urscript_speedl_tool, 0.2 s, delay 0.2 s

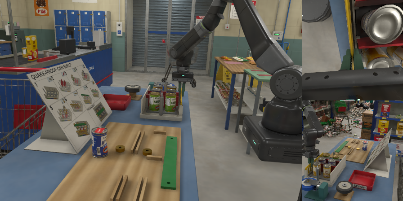R 174 340 1250, 0 100 0, -99 0 12, 5. Base. Camera 419, 1 29 96, 100 -4 0

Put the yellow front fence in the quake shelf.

speedl(in_tool([-0.001, 0.003, -0.007, 0.00, -0.01, 0.00]), a=5)
rq_move(212)
set_base([0.000, 0.000, 0.00])
